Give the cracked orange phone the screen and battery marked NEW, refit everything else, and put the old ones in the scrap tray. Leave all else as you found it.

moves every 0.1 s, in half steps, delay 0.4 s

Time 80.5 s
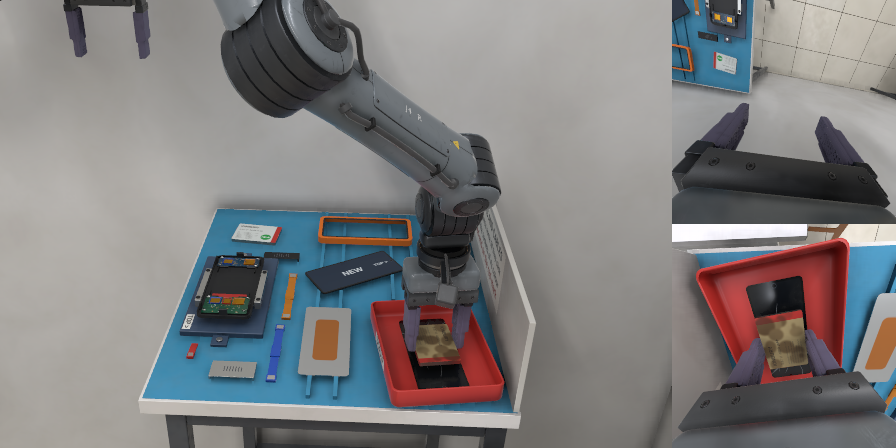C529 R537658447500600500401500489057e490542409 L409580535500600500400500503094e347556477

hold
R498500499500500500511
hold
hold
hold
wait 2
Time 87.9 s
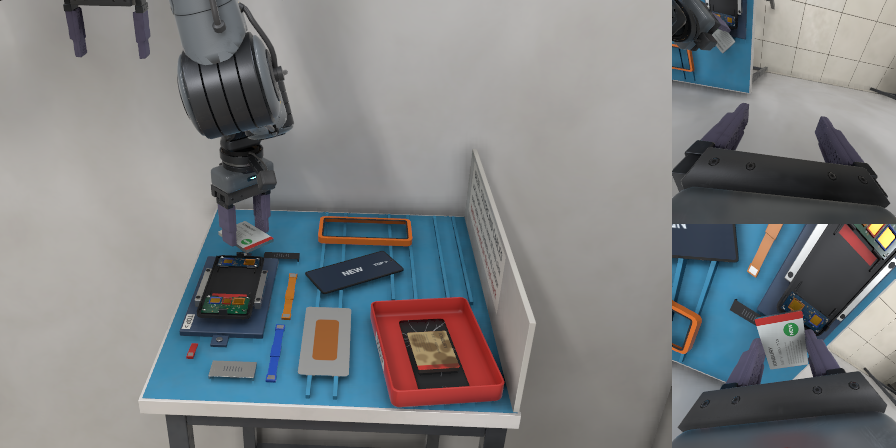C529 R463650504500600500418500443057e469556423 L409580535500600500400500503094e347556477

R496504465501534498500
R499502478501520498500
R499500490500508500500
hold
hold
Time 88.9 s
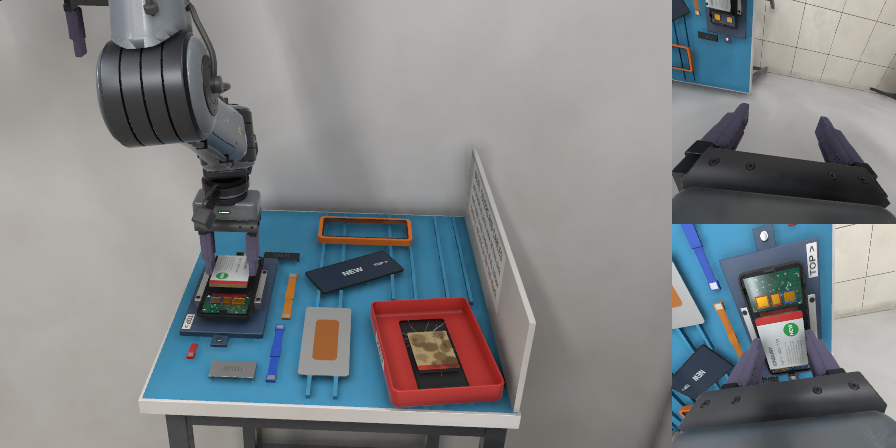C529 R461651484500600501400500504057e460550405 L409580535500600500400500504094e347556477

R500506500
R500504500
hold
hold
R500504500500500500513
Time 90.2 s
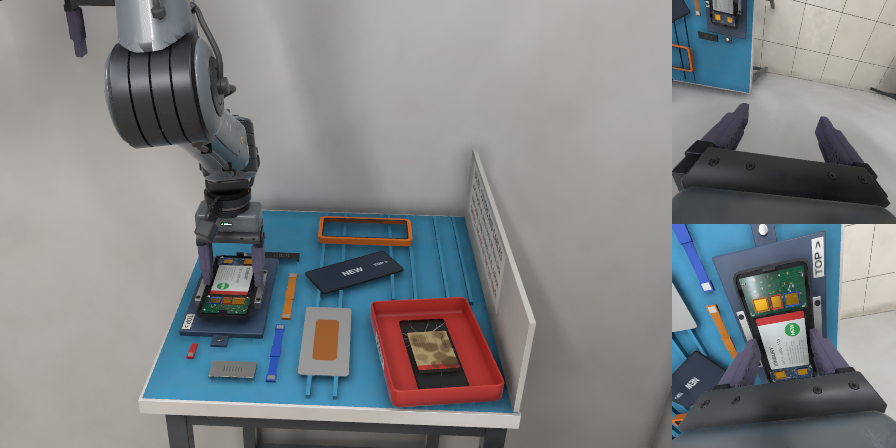C529 R461656483500600501400500503070e461552407 L409580535500600500400500504094e347556477

R497470498500502500460
R497470489500502500460
R494478475497500501460
R486488450496500500500
R481496428496500500500
R479502415493500500461
R478506417493500500500
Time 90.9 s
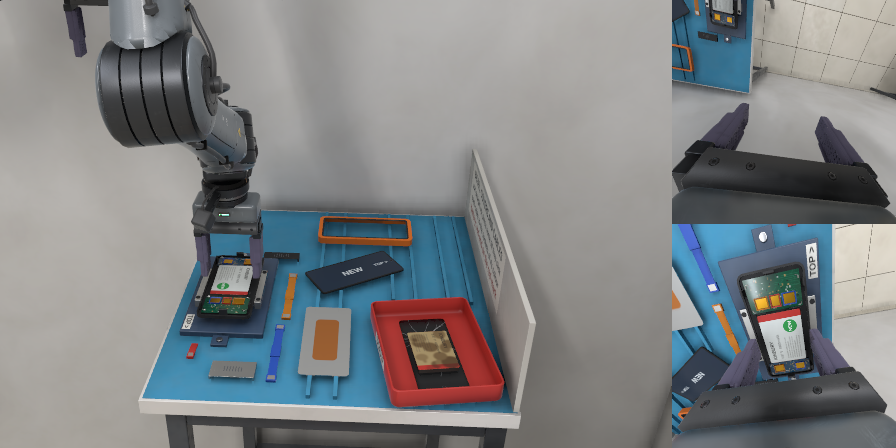C529 R460651483500600501400500504070e460550405 L409580535500600500400500503094e347556477

R478512417495500501500
R478516417495500501500
R482522426493500500500
R486524442
R490522463497500501500
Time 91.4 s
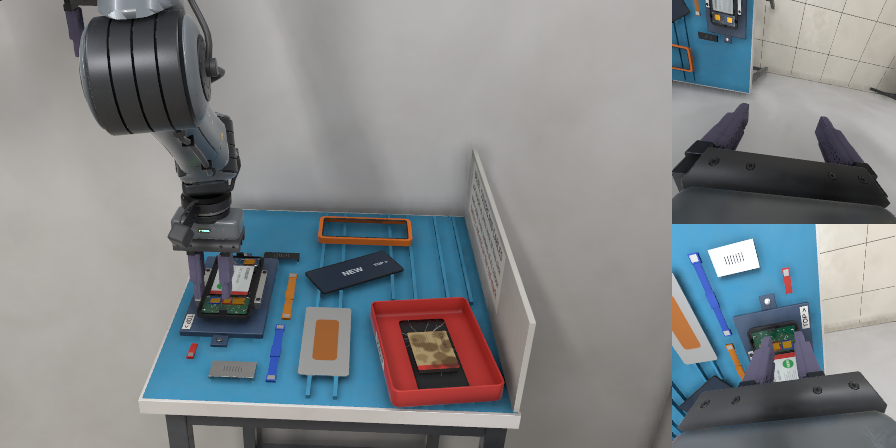C529 R455650461500600495400500504030e462540391 L409580535500600500400500503094e347556477

R494520475
R496514491
hold
hold
hold
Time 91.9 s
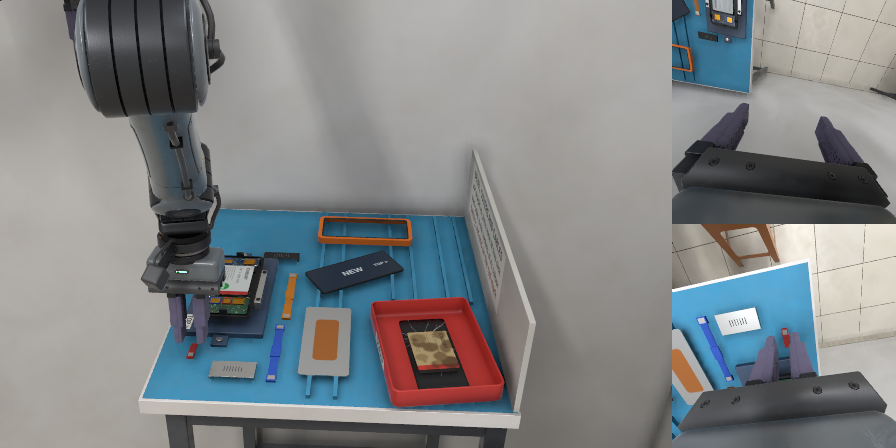C529 R451656445499600490400500504020e463537388 L409580535500600500400500504094e347556477

hold
R500512500
R500524500
R500520500
R500510500
hold
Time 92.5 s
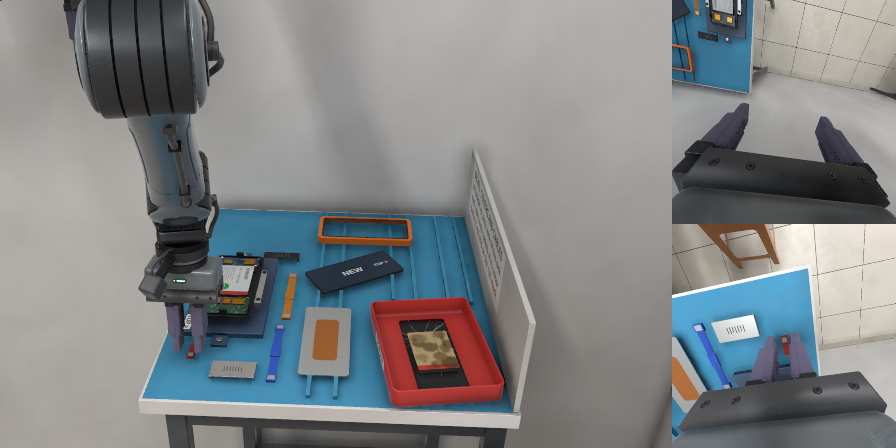C529 R451658444499600490400500504020e463538388 L409580535500600500400500503094e347556477

hold
hold
R500500500498500499480
hold
hold
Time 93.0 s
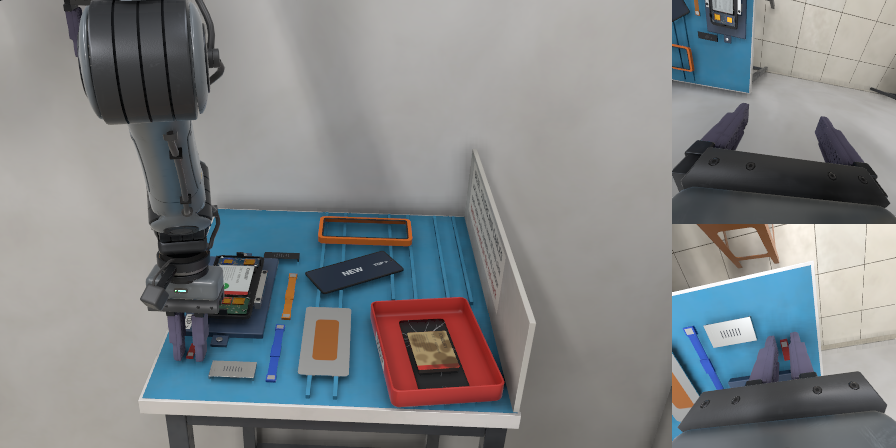C529 R451661444499600490400500504020e462539390 L409580535500600500400500503094e347556477

hold
hold
hold
hold
hold
R500486500
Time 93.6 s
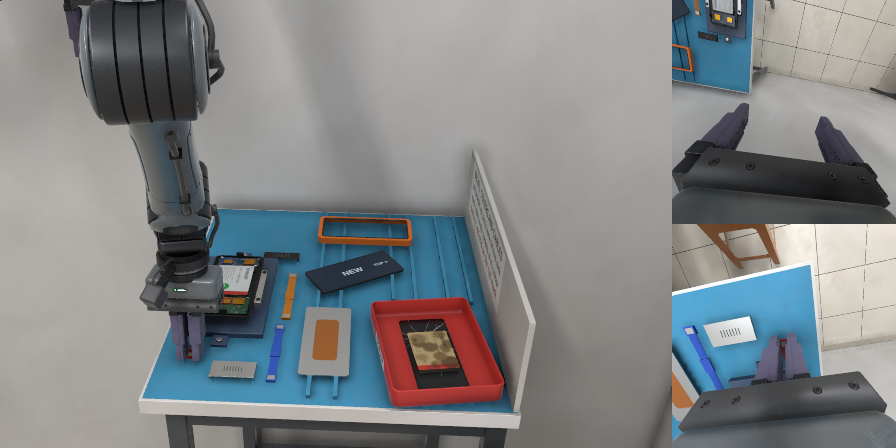C529 R451661444500599490400500504010e462540390 L409580535500600500400500504094e347556477

R502470501
R506460513503498499500
R511456532504498500500
R523462563507500500500
R534474586510500499500
R533488588509500501500
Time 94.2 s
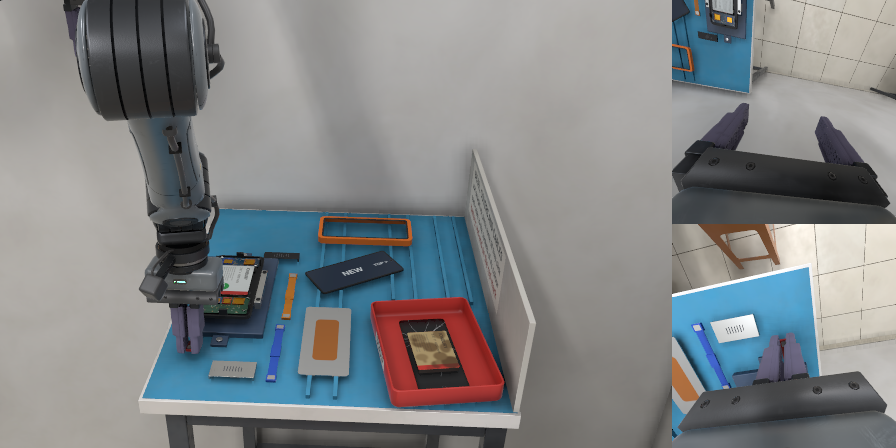C529 R451656445500600490400500504009e463537388 L409580535500600500400500504094e347556477

R528500573507500500500
R518508551505500499500
R512510531504500500500
hold
R501502503
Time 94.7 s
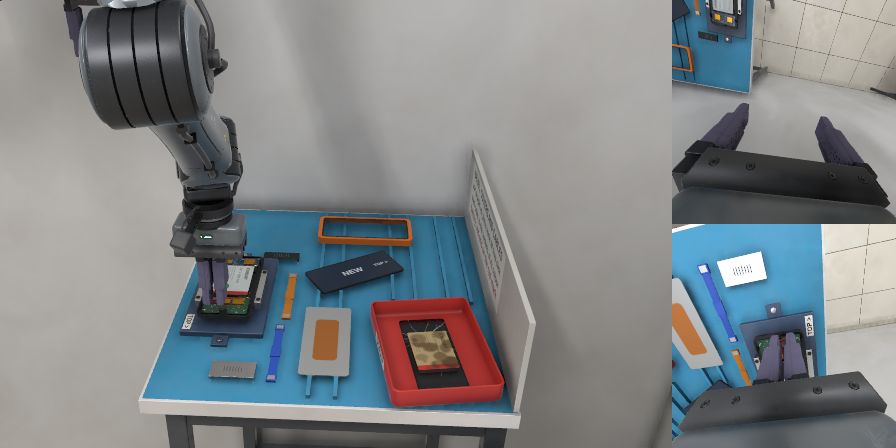C529 R459650466500600498400500503009e462542393 L409580535500600500400500503094e347556477

hold
hold
R500510500
R500518500
R500516500
R501512498
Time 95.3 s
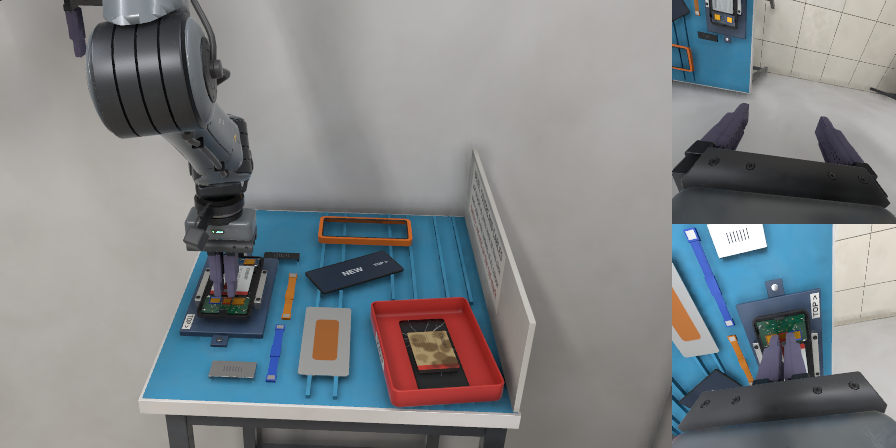C529 R460651470500600500400500503009e462544396 L409580535500600500400500503094e347556477

R501512498
R500512500
R500514500
hold
R500506500
